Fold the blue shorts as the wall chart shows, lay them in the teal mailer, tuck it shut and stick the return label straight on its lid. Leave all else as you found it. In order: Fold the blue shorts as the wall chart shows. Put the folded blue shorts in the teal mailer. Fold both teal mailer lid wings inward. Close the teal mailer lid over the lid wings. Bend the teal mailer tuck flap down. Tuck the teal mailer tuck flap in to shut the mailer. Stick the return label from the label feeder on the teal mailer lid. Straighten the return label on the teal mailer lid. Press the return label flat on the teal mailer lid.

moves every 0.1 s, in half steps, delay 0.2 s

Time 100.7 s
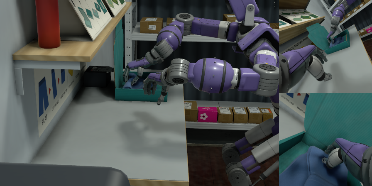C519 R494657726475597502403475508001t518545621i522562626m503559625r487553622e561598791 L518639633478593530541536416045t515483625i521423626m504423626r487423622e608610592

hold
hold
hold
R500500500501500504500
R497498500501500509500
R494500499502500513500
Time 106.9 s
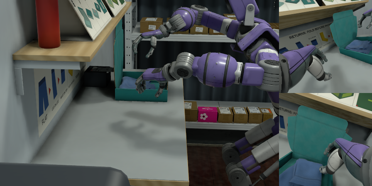C519 R507624745465589470406469516043t515518624i521576625m504576625r488577622e585592823 L513635638485590540589530466043t515482625i521424626m504424626r487423622e612606591

R501494529485498496500 L481490518512472486500
R502494530483500497500m500499500r500499500 L481490518512472486500
R500494532483500497500 L479490519514472488500
R500494532482500495500 L478490521514474488500
R500494532484500494500 L478490521516478488500
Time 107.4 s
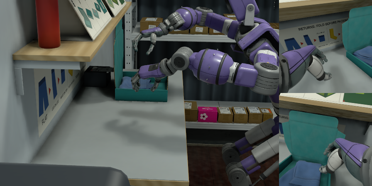C519 R507623753467584457406474520043t515518625i521575625m504576625r488576622e593595830 L508632643485587546598520495042t515482625i521425626m504425626r487424622e607610593

R499494533484500494500 L478490521516480488500
R498494536483500493500e529500516 L479488522515482490500e482510505
R498496538481502491500t500501499 L479490522516484491500t500499500r500501500e469508512
R496494542484502492500 L478490521519488492500e472516512
R491496546484500492500 L476492522520492493500
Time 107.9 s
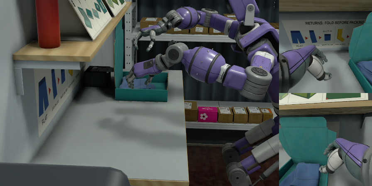C519 R507621761472578443404482523042t515518625i521575625m504575625r488576622e601596834 L502629649484582555598509516042t515482625i521425626m504425626r487424622e599614596

R487494548484500492500 L476490522519494496500
R486496549484502492500r500499500 L476490522520496498500i500501500m500501500
R482496544484502492500t500504500i500497500m500499500 L477490523522500499500
R480496541487500492500t500500501i500499500 L477492523523502501500
R480496531488500494500 L474492526524504503500
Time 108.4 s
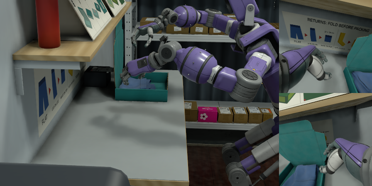C519 R505619773477570433404494526041t515519624i521575625m504575625r488575622e605598837 L496626656484571569597500523041t515481625i521425626m504425626r487425622e592618599

R482498523489500495500t500499500 L472490527524506503500t500499500
R479498515490500497500 L469490529525506504500
R476500507492498499500 L469492532523508505500
R472502502493498500500 L470492531521508505500
R471500504494498502500 L472492530521508505500r500501500
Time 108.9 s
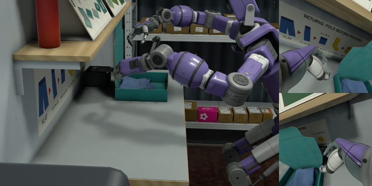C519 R500618780481564425403501526039t515520624i521574625m504574625r488575622e602600835 L488622664487553584598497517040t515480625i521426626m504426626r487425622e585624605

R470500502 L473492531521508505500
R468500503497498502500t500501500i500499500r500499500 L473492531521506505500
R468500500494498502500m500499500 L474492528518506505500
R470500502 L475494527517506503500i500501500m500501500
R471502501497500502500e478498486 L477494523514504502500
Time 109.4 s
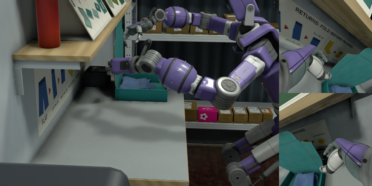C519 R491618781482560422403501523039t515520624i521574625m504574625r488575622e595602832 L481620673492536593600499509039t515480625i521426626m504426626r487426622e577630613

R474500501497500502500 L481494521514504502500
R484500502 L489496512
hold
hold
L500500500
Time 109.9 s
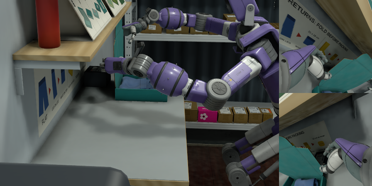C519 R485618781482557420403501523038t515520624i521573625m504573625r488574622e591602829 L477618678495526596600500505038t515480625i521427626m504427626r487426622e573632619

hold
R499498496 L500500507
R499498488t500501500i500499500m500499500r500498500 L500498514t500499500i500501500m500501500r500502500
R499498481t500505500i500497500 L499498520t500498500
R497498478500498500500t500501500i500498500m500498500r500498500 L500500524t500497500i500503500m500503500r500503500
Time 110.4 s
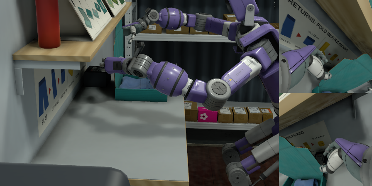C519 R485618780481557420403501523038t515520624i521573625m504573625r488574622e590601829 L477618679495526596600500505038t515480625i521427626m504427626r488426622e572632619

R497498475t500503500i500498500m500499500r500498500 L501500529t500494499i500504499m500502499
R496498473t501509498i499494499m500497499r500497500 L500500532t500498500i500503500m500502500r500502500e495496503
R496498473t500499500i499500500m500500501 L499500530t500496500i500502500
R497498475t500504499i500497499m500498500r500497500 L500500527t500491498i500505499m500503499r500503500
R498498480t499498501i500500501 L502500523t500499500i500501500m500501500r500502500
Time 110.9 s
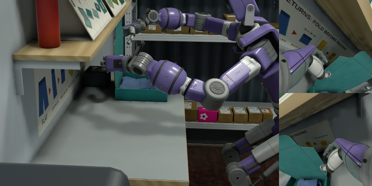C519 R484617774482557420402501522026t516528623i521568625m504570625r488570622e588600827 L477618686495526596600500505030t515476624i521431625m504430625r488430622e571632620

R498498484t500501500i500499500m500499500 L500500517t500495498i500504499m500503499
Rt501509498i500495499m500497499 L499500508t500503501i500499501m500501501
Rt500501500i500499500m501500500
Rt500506499i500496500m500498500
Rt499496502i500501501m500499501r500498500 Lt500499501i500503500m500503500r500503500
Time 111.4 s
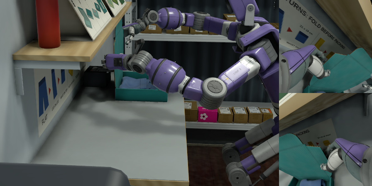C519 R484617770482557420402501522020t516531623i521565625m504568625r488568622e587600827 L477618691495526596600500505023t515471624i521434625m504433625r488432622e570632622

Rt499500501i500496500m500493500r500495500 Lt500495500i500506500m500506500r500505500
Rt500501501i500496500m500495500r500495500 Li500506500m500506500r500505500
Rt500504500i500495500m500495500r500495500 Lt500495500i500505500m500505500r500505500
Rt500502500i500499500m500499500r500496500 Lt500494499i500504499m500502499r500504500
Rt501509497i500495498m500497499 Lt500499500i500501500m500502500r500502500
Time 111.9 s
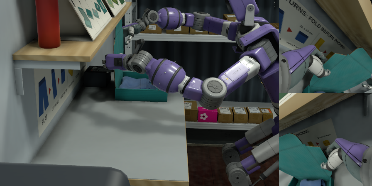C519 R484617770482557420402501522015t515531624i521561625m504563625r488563622e587600827 L477618691495526596600500505015t515469624i521439626m504438626r488437622e570632622

Rt500501500i500499500m500499500 Lt500499500m500501500r500501500
Rt500508498i500495499m500498499
Rt501513496i500493498m500496499
Rt500499500i500501500m500500501
R500500500500500503500t500502499i500498499m500499500r500495500 Lt500498500i500504500m500503500r500503500
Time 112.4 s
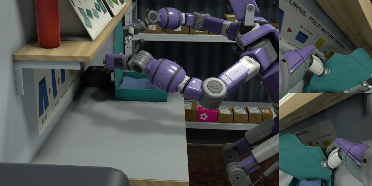C519 R484617770482557420402501522004t515539623i521556624m504560624r488560622e587600827 L477618691495526596600500506010t515465624i521440626m504441626r488440622e570632622

Rt501510497i500493498m500497499 Lt500495500i500507500m500506500r500505500
R500500500500500500500t502515494i500491497m500495498 Li500507500r500505500
Ri499491497r500498500 Lt499495500i500506499m500506500r500505500
Rt501514494i499490496m500496498r500498500 Lt500499500i500503499m500501500r500506500
Lt501491496i499506497m500503498r500502499
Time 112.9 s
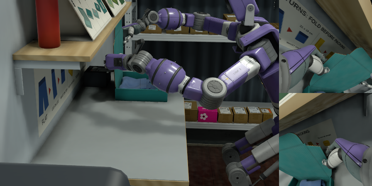C519 R484617770482557420402500522000t516542622i521555624m504557624r488555622e587600827 L477618691495526596600500506001t516462625i521446626m504445626r487445622e570632622

Lt502482493i499510496m501504497r500503499
Lt502477490i499512495m501506497r501504498
Lt502479491
Lt502479491i498512495
hold
L502498499
R502502499500504500500 L504498499500494500500
R505502497500508500500 L509498499500490500500
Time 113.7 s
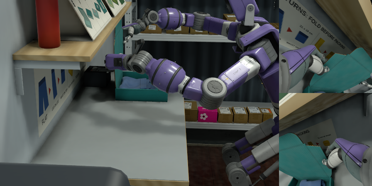C519 R484617770482557420402500522000t515542622i521555624m504557624r488554622e587600827 L477618691495526596600500505000t515461624i522448626m505447625r488447622e570632622

R509502496502514499500 L513500501502486499500
R512502496502520499500 L511502502502480499500
R512502496499524498500 L512500504500476500500
R511502495499526498500i499490496r500496498 L515500507499474498500
R513502494500528500500e510480503 L516500508499472498500
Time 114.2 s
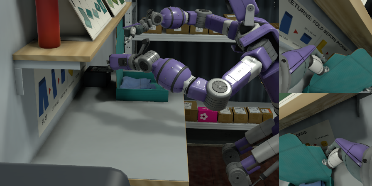C519 R486617769470558424407500537000t515542622i521554624m504557624r488555622e591596829 L479618691479526594598500521000t515461624i521449625m505447625r487446622e575631616

R513504491500530500500e507488503 L514502510502472499500
R512504489499532498500e500498500 L514502512502470499500t504480492i499511496r501507497
R511502488499530498500e491500494 L512502514502468499500
R510502486499530498500t503513495m501494498r501493497 L512502516502468499500
R510502483499530498500 L511502519502470499500
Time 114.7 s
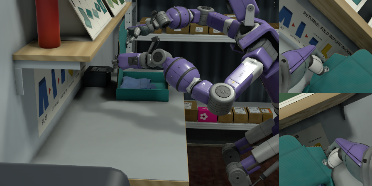C519 R488617769450558435421500561000t514543622i521554624m504559624r487556623e592593829 L482617691455526585588500547000t515460624i522448626m505446626r487443623e577638617

R509502481499528498500 L511500519502472499500e482526537
R509502479499528498500 L511500522502472499500m500507496r501509496
R507502478497526500500 L511502522502474499500
R505502477498524501500 L509502520502474499500
R504502478499520498500 L508502521502478499500i497513494
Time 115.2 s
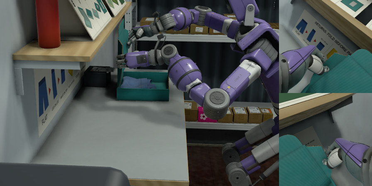C519 R490617767434557452441500581000t514543622i521555624m505559625r486556622e587593825 L484617692433526570572500569000t515459624i523448626m504446626r487444623e574645626

R503502480499516498500 L505502521502484499500
R501502484499510498500 L503504518500490497500
hold
Rt502512495i499487495r501497499
R500502493 L500502510
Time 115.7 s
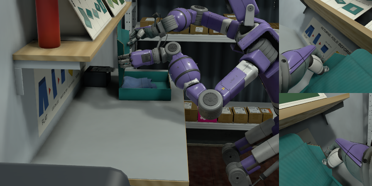C519 R490617765428557461452499588000t516543622i521556625m505557624r487552621e582591821 L485617694424526559562500579000t515459624i520447626m504446625r487445622e571647633

Rt502510496i500489496r501498499 Lt503486495i500510496m500505498r501505498
Rt501508497i500491497m500497499 Lt501495499i500504499m500502500r500502499
Rt501506498i500492497m500498499r500499500 L500502510500502500500t500501500i500499500m500499500r500499500
R500502493t500504498 L500502510t500502500r500499500
Rt500503499i499493497 Lt500503500i499499499m500499499r500499500
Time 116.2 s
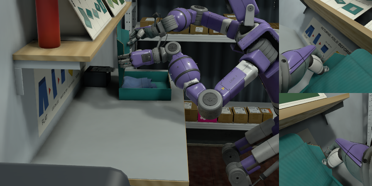C519 R490617765428557461452500588000t516543622i521556625m505557624r488552621e582591821 L485617694424526560562500579000t515459624i521445627m504444626r487443623e571647633

Rm500499499
Rt501503499i500495498 Lt501501500i500498500m500498500r500500499
R503502493t500501500i500499500m500499500r500499500 L501502504t501503500i500497500m500497500r501499499
R503502490t500499500i500501500m500501500r500501500 L503502505i500497500r501499499
R503500490i500502500m500501500r500502500 L503500505t501507500i500493499m500497500r501496499
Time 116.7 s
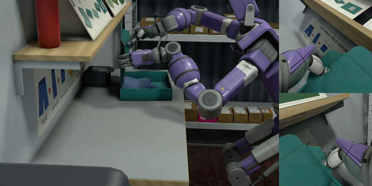C519 R491617765428557460452500588000t515541623i521555625m505558624r487554622e582591821 L485617695424526560562500578006t515463624i520442626m504441626r487440623e571648634

R503500490t501500500i500499500m500499500r500500499 L503500505r501498498
R501500492t500499500i501500500m500499500r500499499 L503500505t500509500i501493499m500496500r501496498
R503502493t500497500i500502500m500501499r500501499 L502502506r500497500
R503502493t500492501i500508500m500506500r501506499 L502502506t500502501i501496500m500497500
Rt500491501m500507499r500508499 L502500503i501499500
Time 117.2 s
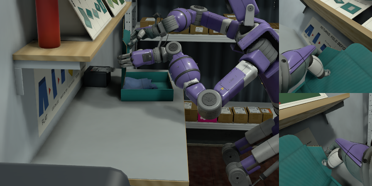C519 R491617763428557460452500588004t515540623i521558625m504560625r487557622e582591820 L486617696424526560562500578024t515473624i521432625m504437626r488434621e571648634

Rt500492501m500506500r501509499 Lt500498500
Rm499504500r501508499 Li500502500r500501500
Rr501504500 Li500503501
Rm500499500r500499501 Li499503500
Rt500499500m500498500r500497501 Li499503500
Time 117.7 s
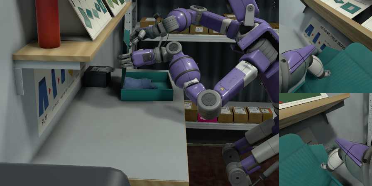C519 R491617763428557460451500587023t515530624i521565625m504570625r488570621e581591820 L486617696424526560562500578024t515472624i522432625m504435626r488434621e570648635

Rm500497500r500497500 Li499503500
R500500500500496500500t500498501i500502501 L500500500500502500500t500501500i500501500m500498500r500499500
R498500501500490500500m500497500 L499500498500508500500i500501500
R497500502500484500500i500501500e515496514 L501500494500512500500r500499500e510490473
R495500506502480499500 L500500490500514500500
R495498506502478499500m500497500 L498500487500518500500
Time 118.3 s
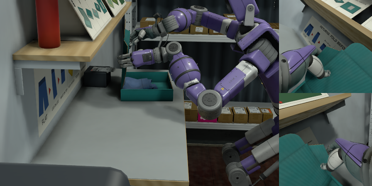C519 R491617763431558457447500585025t515527625i521567626m504568626r488567621e583591822 L486617696427526563566500576024t515473624i521434625m504433626r488433621e572647632

R494500509502474499500m500498499 L497502485500522500500
R493500510502472499500 L498502484500522500500i500499500
R493500510500472497500 L501500484500522500500
R491500509500470497500m500501500r500501500 L500500486499524498500
R491500509502470499500 L498500484500526500500
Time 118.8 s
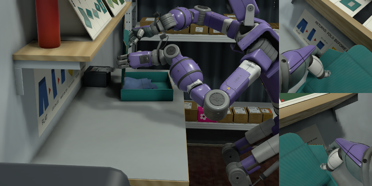C519 R490617764443559443429500570024t515527625i521566625m504565625r488566621e589592827 L486618693439526575578500563024t515473624i521434625m504433626r488433621e577644622

R493500510502470499500 L498500484500524500500
R494498509502472499500 L500500486500522500500
R493498507500472500500 L498498487500522500500
R493500507502474499500 L498500487500520500500e510466473
R493500507502478499500 L499500488500518500500e508466477
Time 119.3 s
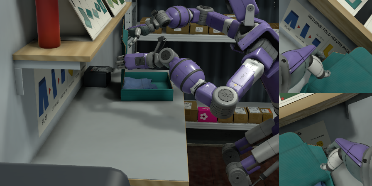C519 R489617766462561430412500548024t515527625i521566625m504566625r488567621e592593829 L487618690458526587590500544025t515473624i521433625m504433626r488433621e581636613

R493500505502480499500 L500502490500516500500
R495500503500484500500e495502496 L499500491500512500500
R498500501
hold
hold
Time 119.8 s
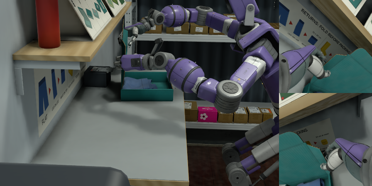C519 R487617767475561425405501532024t515527625i521566625m504566625r488567621e591593828 L487618688471526592595500530025t515473624i521433625m504433626r488433621e582631609

hold
Rt500506499i500496500m500496500r500496500 Lt500496500i500505500m500505500r500504500
R497500500i500495500 Lm500506500
Rt500506500i500495500m500496500r500496500 Lt500496500i500505500m500506500r500505500
Ri500495500m500496500r500496500 Lt500496500i500506500m500506500r500505500
Rt500503500i500495500m500496500r500496500 Li500505500m500506500r500505500
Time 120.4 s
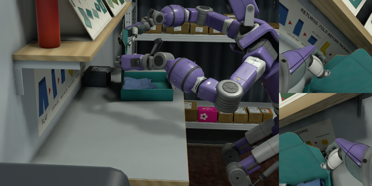C519 R487617767475561425405500532015t515532624i521562625m504563625r488564621e590593828 L487618688471526592595500530017t515469624i521438625m504438626r488437621e582631609

Rt500505500i500495500m500495500r500496500 Lt500497500i500506499m500506499r500505500
Ri500495500m500495500r500496500 Lt500496500i500506499m500506499r500505500
Rt500505500i500495500m500495500r500496500 Lt500496500i500505500m500505500r500505500
Rt499500500i500494500m500495500r500496500 Lt500496500i500504500m500500499r500505500
Rt500499500i500497500m500495500r500496500 Lt500496500i500503500m500499499
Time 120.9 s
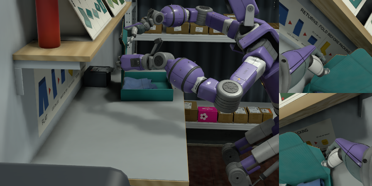C519 R487617767475561425405500532003t515537625i521555626m504556625r488558621e590593828 L487618688471526592595500530003t515464624i521446625m504446626r488445622e582631609

Rt501509497i500495498m500499499r500493500 Lt500493498i500503499m501503499r500506500
Rt502519493i499492496m501499498 Lt501485494i499507496m501506498r500503499
R503502498500508500500t503525490i499491495m501497497 L504502502500494500500t502479491i499511495m501508498r501505498
R506502498500514500500 L507502503500486500500m500506497r501505498
R509502496500518500500i499487494m500494498r500498500 L508502504502480499500
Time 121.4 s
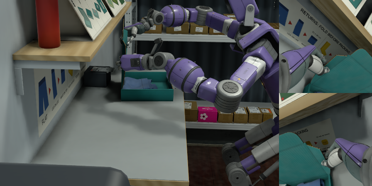C519 R487617767475561425405500532000t515539624i521551626m504553624r488549622e591592828 L487618688470526592595500531000t515462624i520449625m504448625r487448622e582631609

R509502496500522500500r501496498 L509502506502478499500m500506497r501505498
R509502496500524500500t502520492m500493497r501495498 L510502507502474499500e497526517
R508502494499524498500 L509502509502474499500r501506497
R509502491497526500500 L509502509502472499500
R510502490497528500500 L510502510502472499500
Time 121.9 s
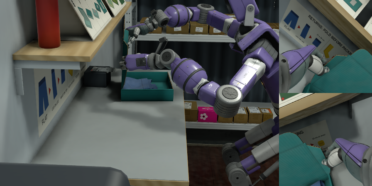C519 R489617766461561432413500550000t515540624i521552626m504553625r488549622e592590829 L489618688452525584587500549000t515462624i521449625m504448625r488448623e582638613

R510500490497528500500 L511502512503470500500
R509500489497528500500e481492484 L509502513503470500500
R508500487497530500500e480486482 L510500515502470499500
R508500487497530500500 L509500516502470499500
R508500487499528498500 L509502516502470499500
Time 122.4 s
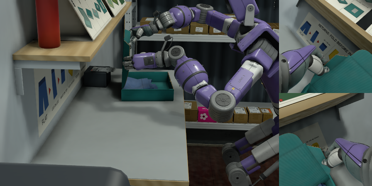C519 R491617765444560444430501571000t515540624i521552626m504553625r487549622e589589826 L490618689431524568570500571000t515461624i521449625m504448625r487447623e577646623

R507500485500528500500 L507502517502472499500
R506500484498526501500 L505502518502472499500e471510552
R506502484497524500500 L505502518502474499500e471506552
R506502484497524500500 L505502518502476499500e474506553
R504502485497522500500 L504502517503478500500e477504551
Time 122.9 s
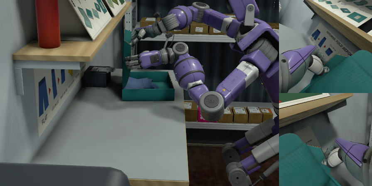C519 R492617763430559460451501587000t515540624i521553626m504553625r487549622e582587820 L492618691415524547548499588000t515461624i521449625m504448625r487446623e571649636

R502502486499518498500 L502502516503480500500t504481493i499509496m501508497r501508496e480500544
R502502486499516498500 L502502516502482499500
R500502490499510498500t503520492r501495497
hold
hold
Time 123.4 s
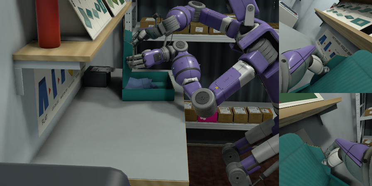C519 R493617762424559473468501595000t515540624i521553626m504553625r488549622e576585813 L493618692407523530530498595000t515461624i520449625m505448626r487447622e566650646

R502502489t502515494i499489495m500495498r501496498 L502502513t502486495i500507497m500506497r501505498
R504502485t501505499i500496499m500498500r500499499 L504502519t501495498i500502499m500502499r500502499
R505502482499496498500t500499500i499500500m500501500r500501500 L505502521t500501500i500499500m500499500r500499500
R503502483499494498500i499499500 L504502519500506500500i500501500
R503502483499492498500t500499500i500499499m500501499r500502501 L503502518500508500500t500502500i500501499r500499500
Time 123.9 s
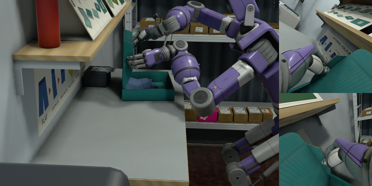C519 R494617760424559474468502595000t516540624i522555627m504554625r488549621e576585812 L494618694407523529530498595000t515461624i520447625m504447626r487447622e566650648

R506504484499492498500i500496499m500499500r500500501 L503502518499508498500t500501500m500502499
R506504484500492500500t500497500i500498498m500501499r500503500 L504502519499510498500t500504500i499500498m500499499r500496500
R505502482500490500500r500504500 L504502519499510498500m500497498r500495500
R505502482500490497500t500492500i499505498m500508500r500511500 L502502520499510498500t500508500i500495498m500492498r501491499
R505502482500490497500t500497500i499497496m500503500r500507500 L502502520500512500500t500504500i501500498m500497497r501496499
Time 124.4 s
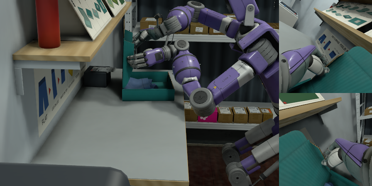C519 R495617757425559470464502593006t515538624i522562628m504556625r488551622e576585813 L495618697409523534535498594009t515464624i520440626m504441627r487443622e566651648

R503502483502488499500t500493500i499499495m501508500r500509500 L502502520500512500500t500507500i501497498m500495497r500493500
R503502483500488500500t500496500i499495496 L501502519499512498500m500497498r500495500
R503500483499488498500t500491500i500499497m501511500r500509500 L501500519499512498500t500506501i501498499m500496499r500493500e499494491
R500500483499488498500t500495500i500495498r500506500 L502502516500512500500m500498499
R500500483500488500500t500495500i500494498m500504500r500505500 L499502516500512500500t500502500
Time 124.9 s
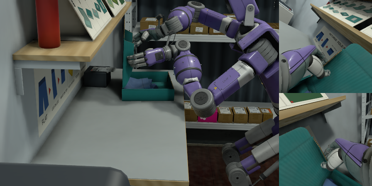C519 R496618754428559464457502590025t515530624i520572624m504566625r488564622e577585814 L496618701412523541542498591030t515473624i521427625m504428624r487433622e567651647

R500500486502488499500i500490498m499499500 L499500516499512498500i500507499m500504499
R500502486502490499500i501488498m499497500 L498500514497510500500i500509499m500505500
R498502487500492500500i501486499 L498502514498508501500i500512499m500507500
R499502491499494498500 L497502510499506498500i500511499m500506500
R499502496499494498500i500492500 L497502510499506498500m500504500
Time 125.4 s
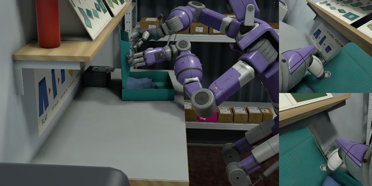C519 R496617751430559459450501587032t515524624i521572623m504570625r488570622e577586814 L496618703415523547548498588035t515476624i521425625m504427624r488430622e567651645

Ri500502502 L498500504i500505500m500500501
Ri500506502 Li500498501
Li500496501
Li500496501
hold
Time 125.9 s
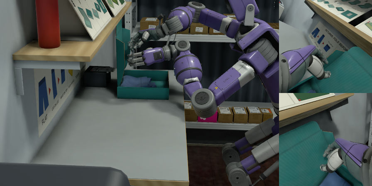C519 R496618750432559457447502585030t515524624i521568625m504570625r488570622e577586815 L495618704416524550551498586028t515476624i521434625m504431625r488430622e567651645

R501500502 L499500498500502500500
R508498511500494500500 L499498496500508500500
R516494523501488502500m500501500r500499500 L500496490500514500500
R521492534501484502500t500505499i500498500m500499500e544504545 L501496487497520500500
R522492538500482500500t500501500i500499500e553506551 L501494484497522500500r500501500
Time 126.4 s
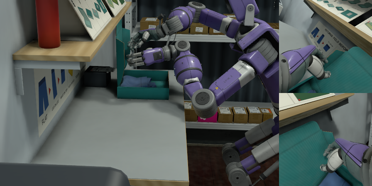C519 R497617752433559455445502583031t515524624i521569625m504570625r488570622e581587818 L495618704419524553554498584030t515476624i522431626m504431625r488430622e569650642

R520492539500478500500t500504499i500498499e559512552 L500494483499524498500
R518492543500476503500t500499500i500501500e563512548 L500494483499528498500
R516494543500476503500t500502500i500499500e563516544 L499494481497530500500e528476436
R511492544498474501500t500499501i500501501r500499500 L498492480498532501500i499501500
R506494543498472501500t500503500i500499500m500499500 L497492478497534500500t500499500m500501500
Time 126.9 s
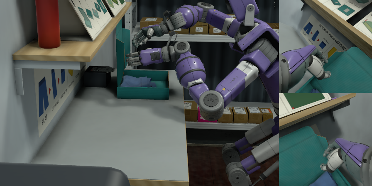C519 R503615762442558443430500571027t515526624i521568625m504569625r488569622e597590831 L496617700433526570572499570030t515476624i522431626m504431625r488431622e574646627

R500496544498472501500t500499500i500500501 L497494478496534498500t500500501i500501500m499500500
R492494545497472502500i500499500 L494492477499534498500t500499500m500501500
R488496545497472502500m500501501 L493494476499536498500r500501500
R482498544497472502500m500500501 L487494475497536500500
R478496542494472502500i500501500 L480494472497534500500t500499500m500501500
